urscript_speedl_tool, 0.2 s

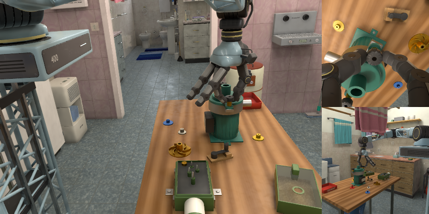R 200 299 756, 0 100 0, -94 0 -34, 22, tips 0 -25 178, 30 124 158, 0 20 180, -30 124 158. Base. Camera 488, -3 39 92, 100 7 0

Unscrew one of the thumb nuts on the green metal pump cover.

speedl(in_tool([-0.003, -0.002, 0.000, 0.01, -0.01, -1.55]), a=5)
rq_move(244)
set_thumb([0.000, 0.000, 0.000])
set_index([0.000, 0.000, 0.000])
set_middle([0.000, 0.000, 0.000])
set_ring([0.000, 0.000, 0.000])
set_base([0.000, 0.000, 0.00])
